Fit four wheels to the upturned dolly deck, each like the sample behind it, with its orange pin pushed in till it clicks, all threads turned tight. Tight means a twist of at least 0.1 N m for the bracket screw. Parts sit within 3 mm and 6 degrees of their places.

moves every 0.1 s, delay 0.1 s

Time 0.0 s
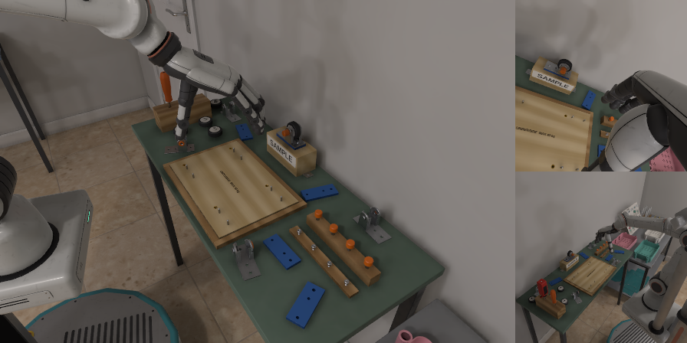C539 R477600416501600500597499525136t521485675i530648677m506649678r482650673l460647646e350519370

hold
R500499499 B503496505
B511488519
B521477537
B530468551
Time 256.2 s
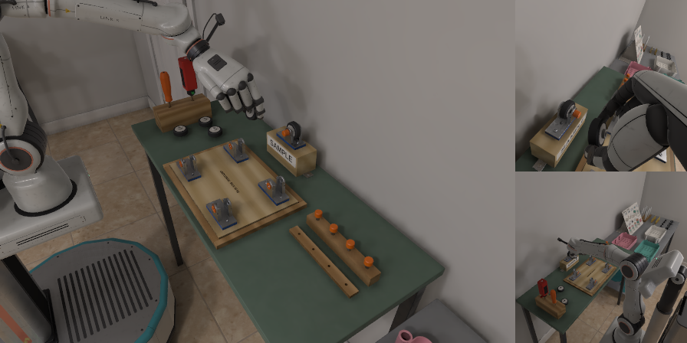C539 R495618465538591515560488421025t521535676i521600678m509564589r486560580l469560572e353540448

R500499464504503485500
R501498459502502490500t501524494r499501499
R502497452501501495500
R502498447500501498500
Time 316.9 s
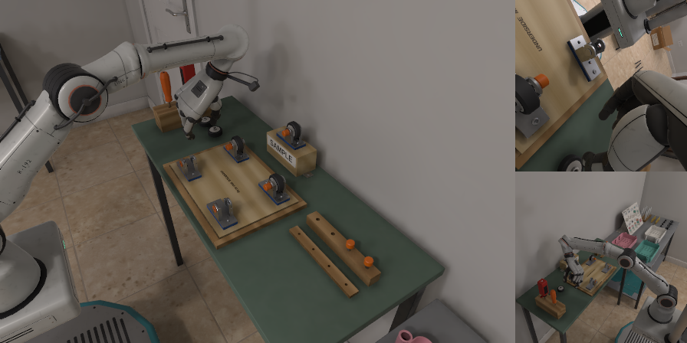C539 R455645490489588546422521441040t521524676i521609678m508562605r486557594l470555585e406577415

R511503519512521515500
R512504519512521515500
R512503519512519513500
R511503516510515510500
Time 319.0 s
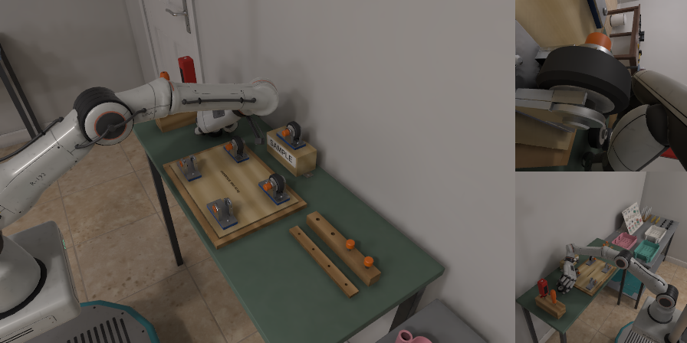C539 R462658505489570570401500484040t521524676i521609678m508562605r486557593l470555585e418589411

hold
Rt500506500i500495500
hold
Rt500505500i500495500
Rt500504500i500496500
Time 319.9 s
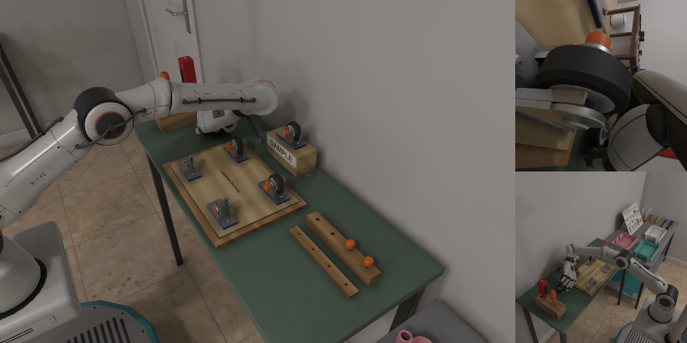C539 R462658505489570570401500484027t521533677i521602678m508562605r486557593l470555585e418589411

Rt501508498i501491498m500500499r500500499l500500499
Rt502517496i503482496m500500495r500500496l501500496
Rt502525494i503476494
Rm500500495r500500496l501501496
R500497499i503476494m500500496r500500496l501501496
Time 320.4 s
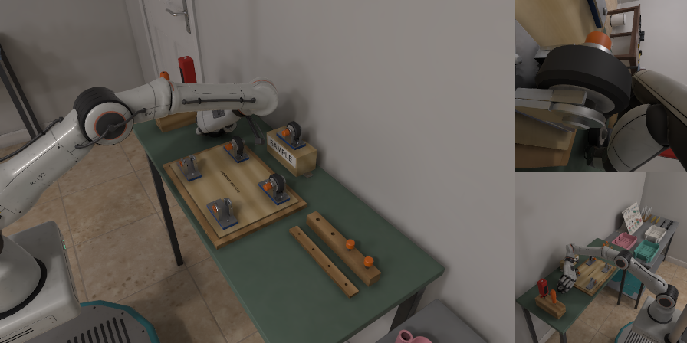C539 R462658505489570570401500484024t521535676i522600678m509562601r486557590l470555581e418589411

R500494499i503476494m500500496r500500496
R499489499m500500496r500501496l500501497
R499485499t502524494m501500496r500501496l500501497
R500483499m501500496r500501496l500501497
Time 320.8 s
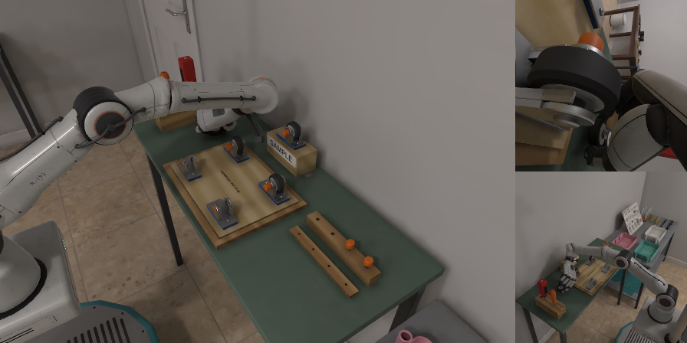C539 R462656505489570570401500484024t521535676i522599678m509562596r486557585l470557577e418589411

R500484499m500501496r499501497l500501497
R499488499
Rm500502498r499502498l500501498
hold
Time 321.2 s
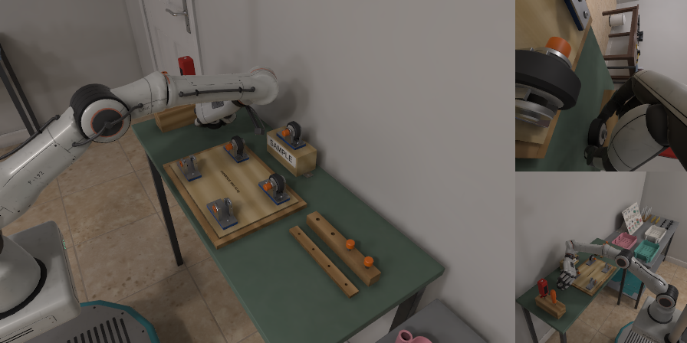C539 R462650505489571570401500484025t521535676i522599678m509563591r486558581l469558573e417587410

hold
R497495493499497497500m500500499r500502499l500501500
R494490487497493494500
R491485481494488491500
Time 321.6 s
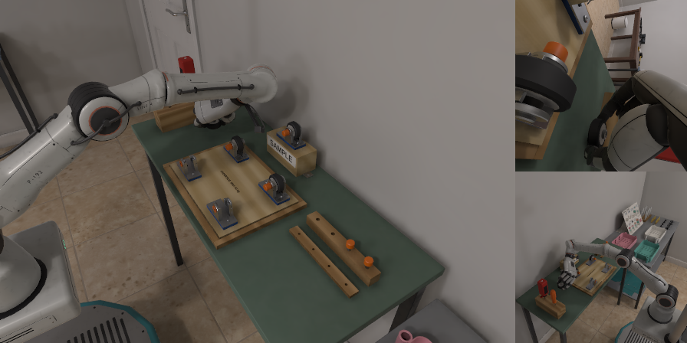C539 R461649503489572569402503481025t521535676i522599678m509564589r486560580l469559572e417586410

R490485476491484488500
R489484475490482485500
R487485475489481484500
R487487476488480484500
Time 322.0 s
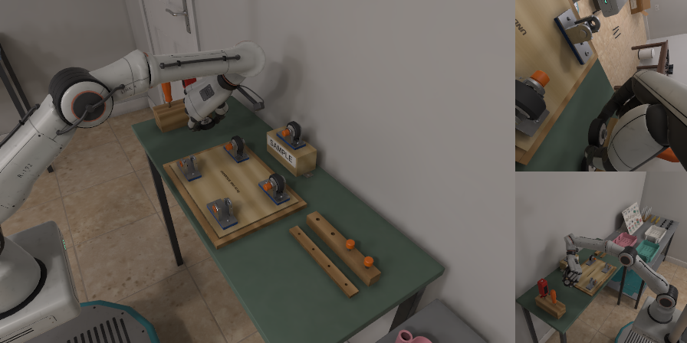C539 R457643493489581558412519457025t521535676i522599678m509564589r486561580l469560572e411578410

R487489476488480484500
R487490476488480484500
R487490476488480484500
R487491477488479484500
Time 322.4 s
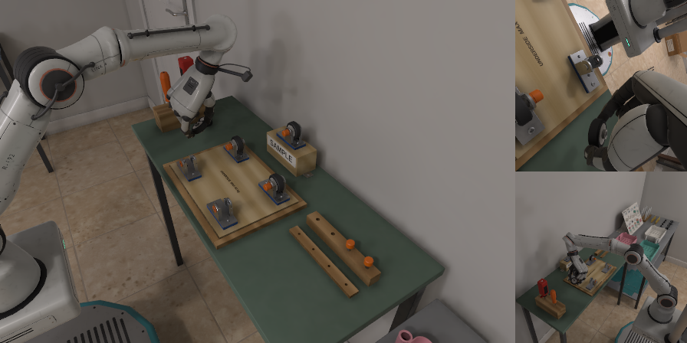C539 R452639482496590543435531431025t521535676i522599678m509564589r486561580l469560572e400567409

R487492477487479483500
R488493477487480483500
R487492477488480483500
R487491477488481484500
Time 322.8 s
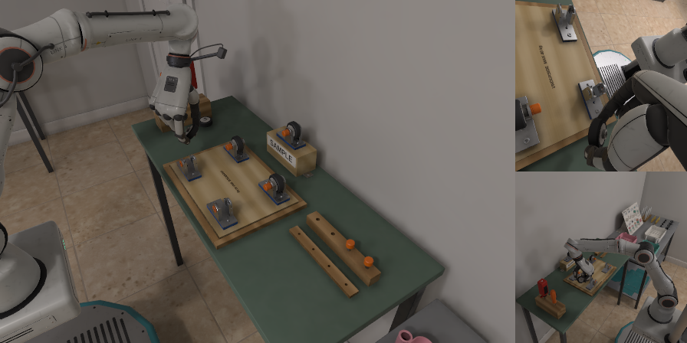C539 R448637471510595529468531410025t521535676i522599678m509564589r486561580l469560572e385556405

R487491477488481484500
R488491477488481483500
R488489476489480483500
R487488476489480483500
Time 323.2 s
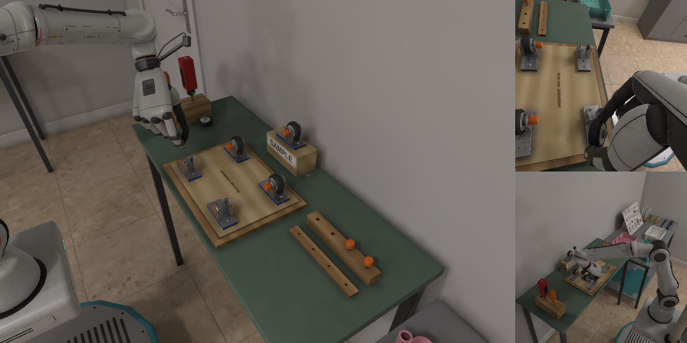C539 R444633461527594520504520402025t521535676i522599678m509564589r486561580l469560572e371547395

R486488475489481484500
R486489473489482484500
R486492472489482484500
R488503476490484486500
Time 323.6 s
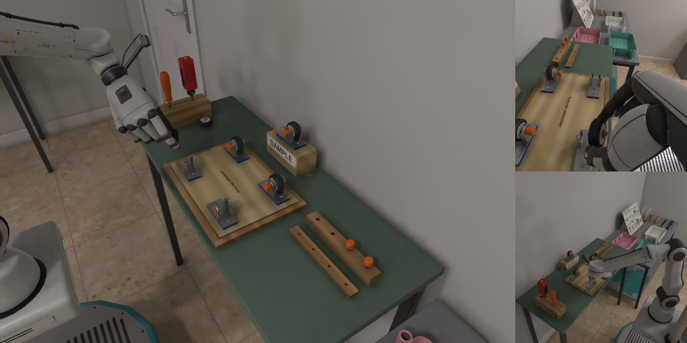C539 R440628450545588518535501406025t521535676i522599678m509564589r486561580l469560572e359541380

R491514482492486488500
R495520490494490491500
R497518495496494494500
R499511498
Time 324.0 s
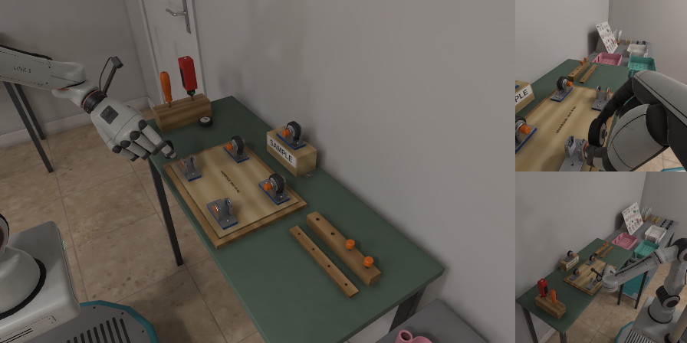C539 R437634443556581519551484416025t521535676i522599678m509564589r486561580l469560572e354540371

hold
R500499499500500500500
hold
hold
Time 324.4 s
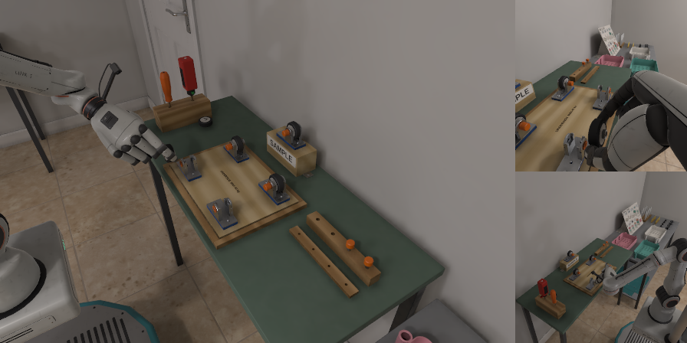C539 R437636443557580519552483416025t521535676i522599678m509564589r486561580l469560572e354540372

R505500502500500501500
R510500504
R514500507
R517500509
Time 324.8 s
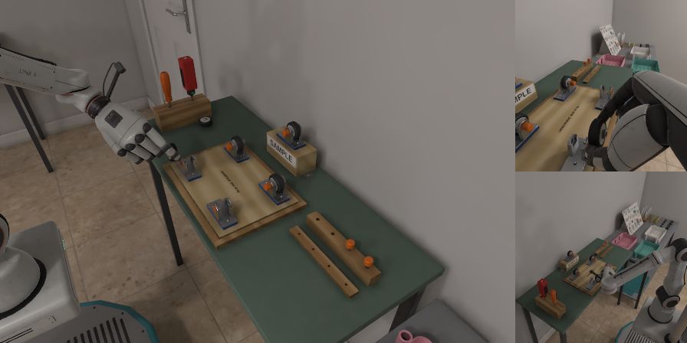C539 R440636445556581519552483416025t521535676i522599678m509564589r486561580l469560572e355540373

R516501508
R513503507
R510504505
R507505503
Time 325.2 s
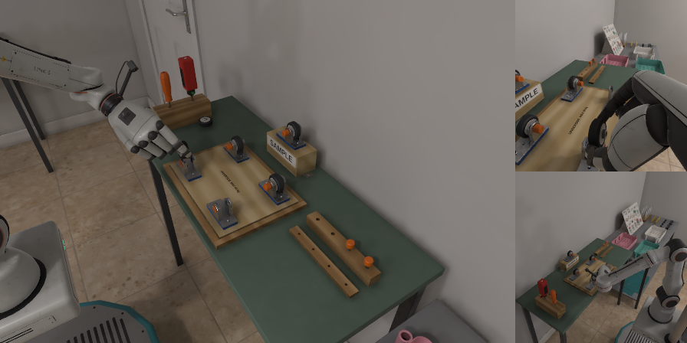C539 R446637449556581518552483416025t521535676i522599678m509564589r486561580l469560572e358541379

R503504500
R501504499t503524494
R500504499500499500500
R500503499
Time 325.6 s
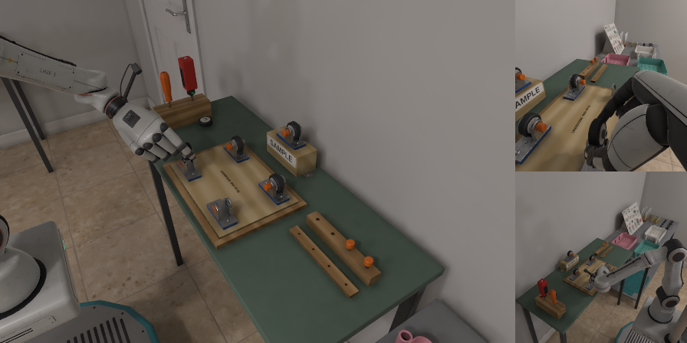C539 R447639450556581519552483416025t522535676i522599678m509564589r486561580l469560572e359541382

R501501500
R502500501
R502500500501500498500
R501501499502500496500
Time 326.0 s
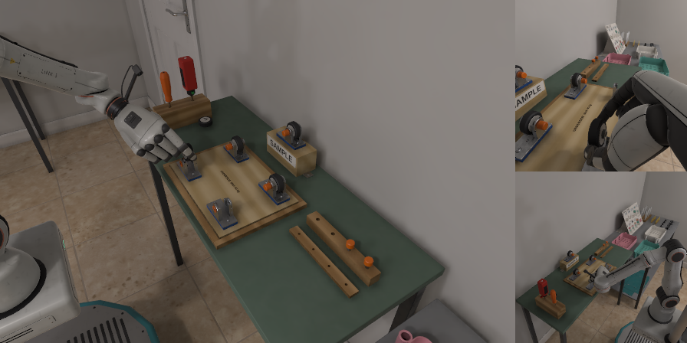C539 R448640450556580519553483417025t522535676i522599678m509564589r486561580l469560572e359541382

R498502498504500494500
R497503498505500492500
R497503497505500492500
R497503497504500493500
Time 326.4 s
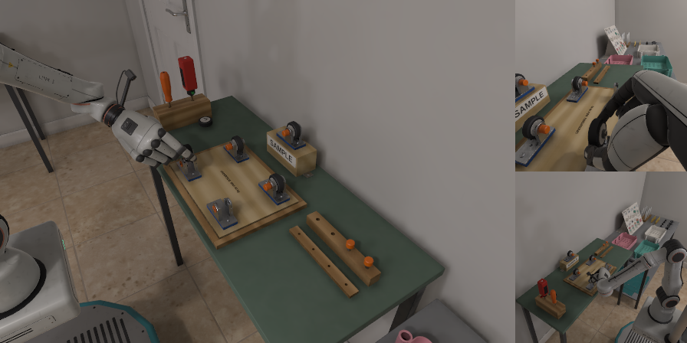C539 R448641450564573524551483416025t521535676i522599678m509564589r486561580l469560572e359541383

R498501498
hold
hold
hold
R500504499
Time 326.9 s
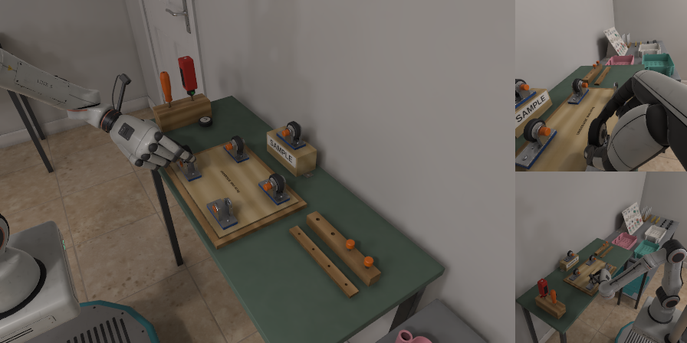C539 R447641450567570526550483415025t522535676i522599678m509564589r486561580l469560572e358541383

R500508499
R500511499
R500511499
R500509499
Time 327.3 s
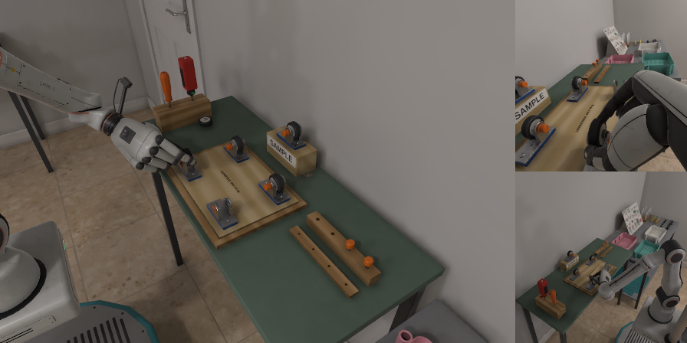C539 R447645450567570526550483415025t522535676i522599678m509564589r486561580l469560572e359542385

R500507499
hold
hold
R500500499
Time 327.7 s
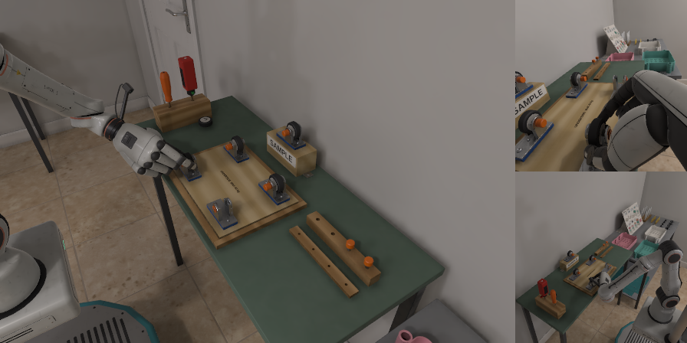C539 R447648450567570526550483415025t522535676i522599678m509564589r486561580l469560572e360542387

hold
Rt502518496i502482496
Rt500506499i500494499
R500499499t500499500i500501500
R500498499t500499500i500501500
Rt500498500i501501500
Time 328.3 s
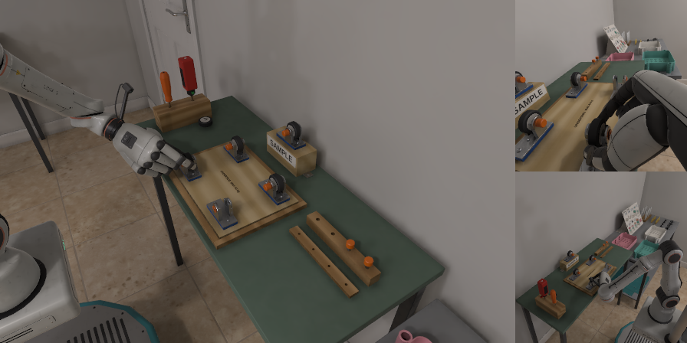C539 R447648450567570526550483415027t522534676i521601678m509564589r486561580l469560572e360542387

R500498499t500498500i500502500
R500497499t500494500i500505500m500499503r500499502l500499502
R500493499t500492500i500507500m500499508r500496505l500500504
R500488499i500505500m500497510r500497509l501498505
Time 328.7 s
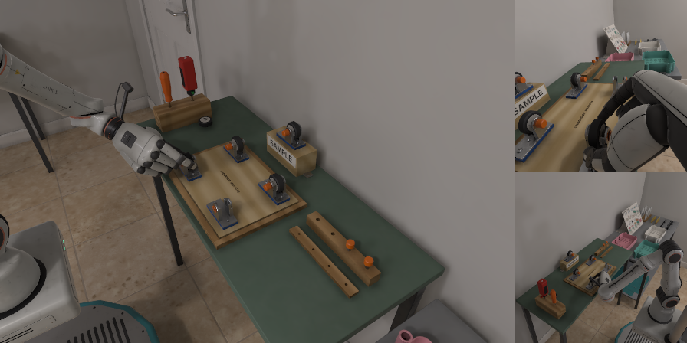C539 R447647450567570526550483415032t522530676i522604678m509564590r486560580l468559573e360542387

R500483499m500499510r500499506l502497508
R500479500500501500500t499499500m499500508r500500503l501498505
R501474503503505505500r500500503
R502471507506509510500m500500503l500500503
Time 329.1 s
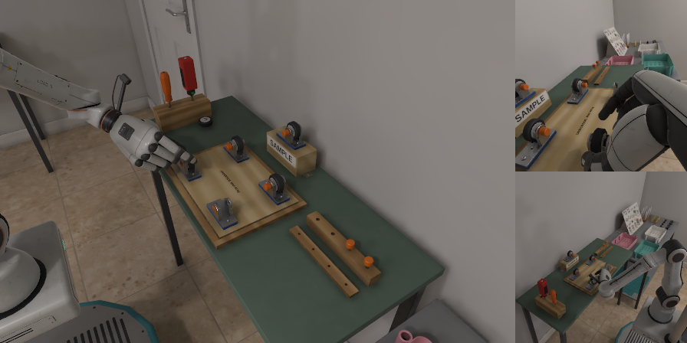C539 R447640450567570525550483415040t522524676i522609678m509561602r486558588l470556581e358541382

R504476515508512514500r500500503
R505484524509514516500m500500501r500500503
R505494529509515517500r500500503l501499501
R506501529510516518500l501499501
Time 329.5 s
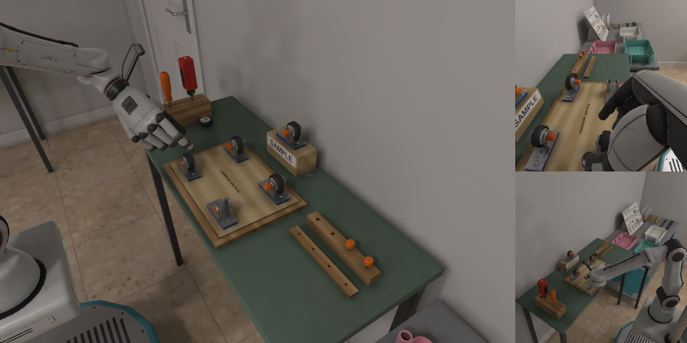C539 R447631456556580523536501407040t521524676i522609678m509561605r486557592l469556584e360542384

R506504529511516519500
R506505527511515519500
R506505525512515519500
R506505524512516519500
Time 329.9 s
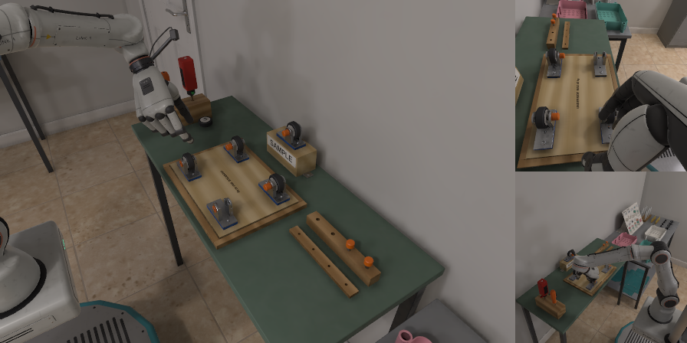C539 R448632469537590523508521403040t521524676i522609678m509562605r486557594l470555585e370547398

R506504523511516519500
R506504523511515519500
R506505523512515519500
R506505522512516519500
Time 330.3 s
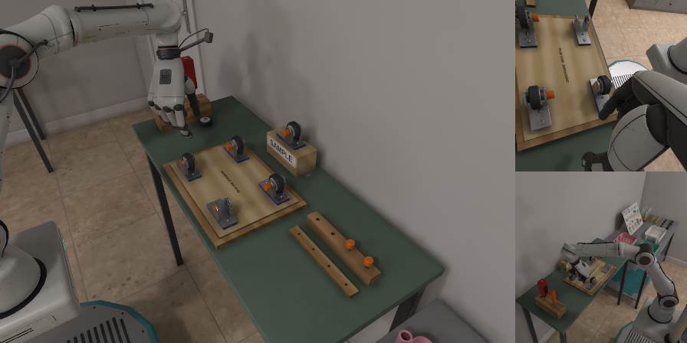C539 R449634481516594530476533409040t521524676i522609678m509562605r486557594l470555585e383557409

R506505522512517519500
R505506522512516519500
R505507522511516519500
R505508523511516519500
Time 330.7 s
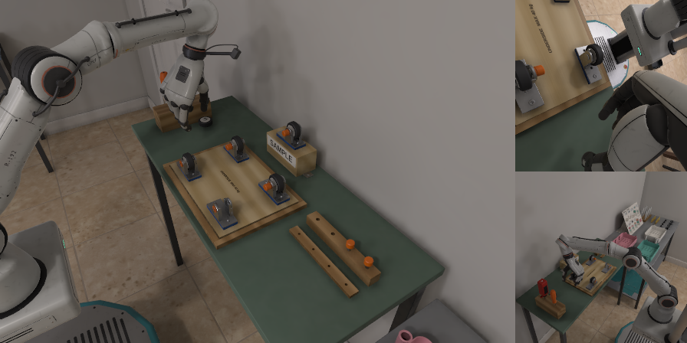C539 R450636493498590543445534424040t521524676i522609678m509562605r486557594l470555585e397570416

R505509523512516518500
R505510523512517518500
R505511524512517519500
R504513526512516518500
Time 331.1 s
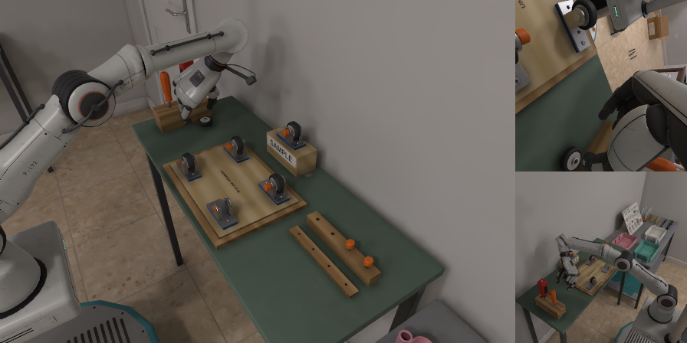C539 R451640504485581557419524446040t521524676i522609678m509562605r486557594l470555585e409584418

R504515526511515517500
R504515526510514516500
R504513520508511512500
R502509514506508508500
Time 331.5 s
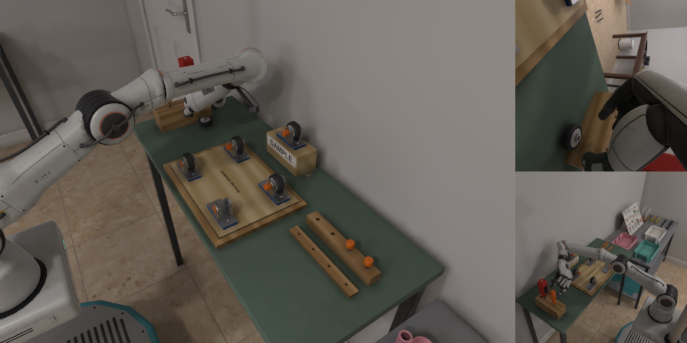C539 R451645517480567571406506468040t521524676i522609678m509562605r486557594l470555585e416596419

R501505507504505504500
hold
hold
hold
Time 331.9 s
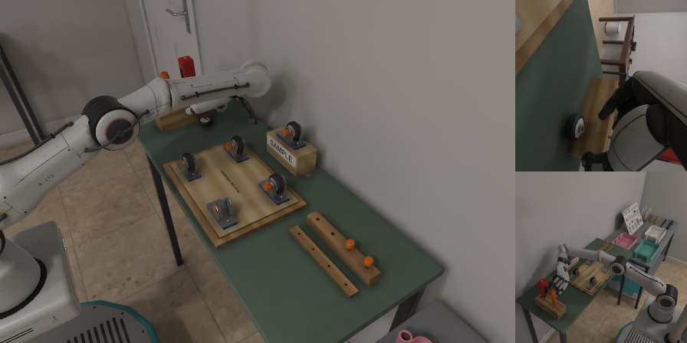C539 R452647522480562576403500475040t521524676i522609678m509562605r486557594l470555585e417598419

hold
hold
R499508499
R498517499
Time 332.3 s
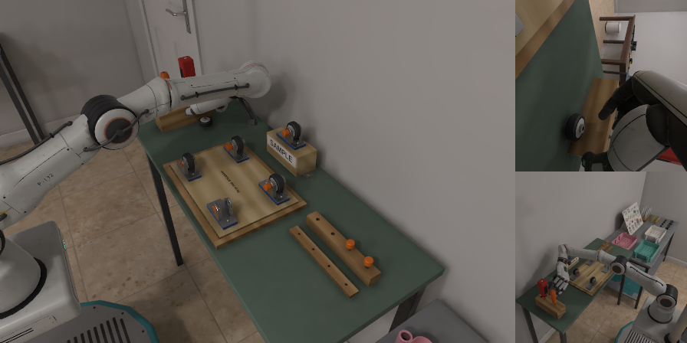C539 R452648522480561576403500475040t521524676i522609678m509562605r486557594l470555585e417597418

R498521499
R498518499
R499515499
R499510499
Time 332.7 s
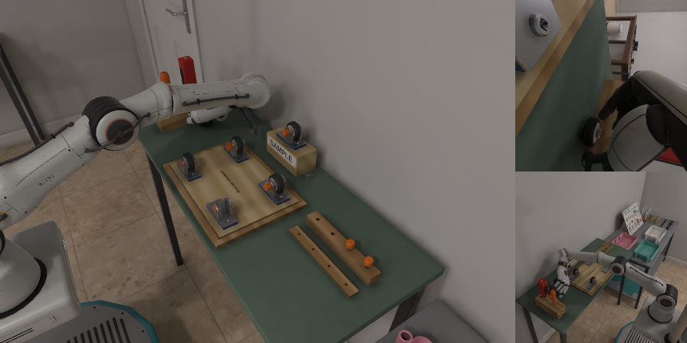C539 R451657522480561576403500475040t521524676i522609678m509562605r486557594l470555585e417598419

R500504498
hold
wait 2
Rt500503500i499497500
Rt500506500i499495500
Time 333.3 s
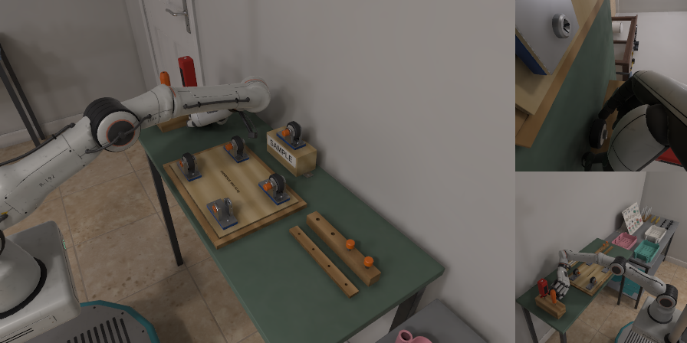C539 R452659522480561576403500475040t521524676i522609678m509562605r486557594l470555585e417599419

Ri500495500
R499499499t500505500i500495500
Rt500504500i500495500
Rt500504500i500495500
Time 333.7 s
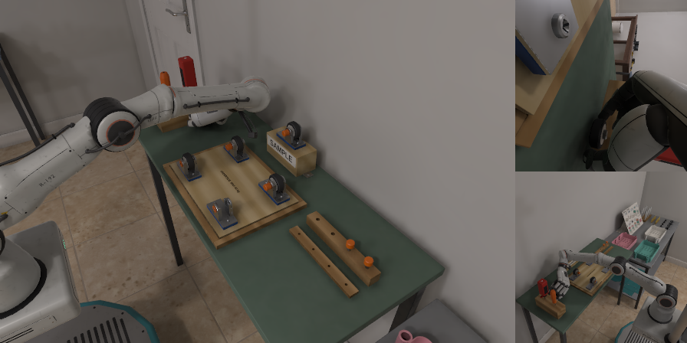C539 R452659522480562576403500475031t521530676i521604678m509562605r486557594l470555585e417599419

Rt501504500i500495500
Rt501499500i500499500
Rt501507499i501491498m500500498r500500498l500500499
Rt501517497i502482496m500500495r500500496l500500496
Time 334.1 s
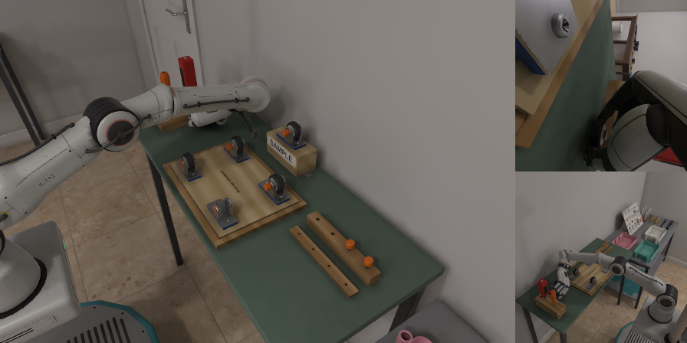C539 R451659522480561576403500475027t521532677i522601678m509562605r486557594l470555585e417599419

R500498499t502525494i503476494r500500496l501501496
R500495499m500500495r500500496l501501496
R499492499t502525494i503476494m500500496r500500496l501501496
R499487499m500500496r500500496
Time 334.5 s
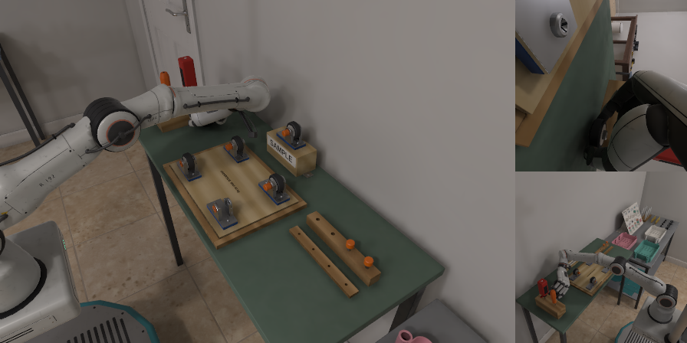C539 R452658522480562576403500475024t522534676i522599678m509562600r486557589l470556580e417599419

R499483499m500500496r500501496l500501497
R500483499m500500496r500501496l500501497
R500485499m500500496r500501496l500501497
R500491499m500501496r499501497l500501497
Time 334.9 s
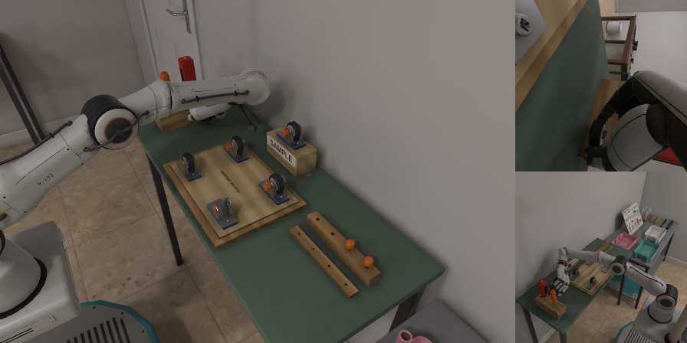C539 R451652522480562576403500475025t522534676i522598678m509562594r486558584l470558576e417597419

hold
Rm500502498r499502498l500501498
hold
R499498497
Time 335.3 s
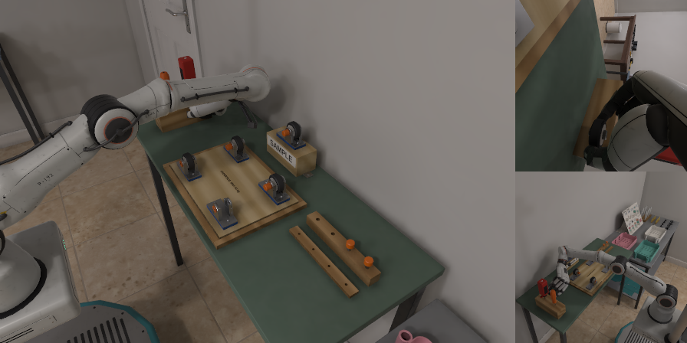C539 R452650522480562576403500475025t522534676i522598678m509563590r486559581l469559573e417597419

R500494491500498498500m500500499r500502499
R501489482499496496500
R502484472498494493500
R502481463497491491500
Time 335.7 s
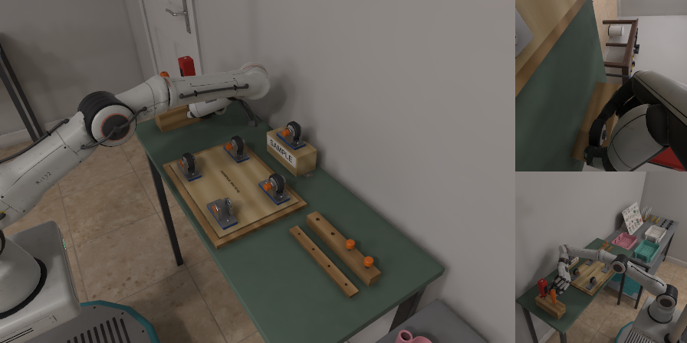C539 R452648519480562576404503472026t522534676i522598678m509564589r486561579l469559572e416594417

R502478458495489489500
R502480457494488487500
R502480456494487486500
R503482455493486486500
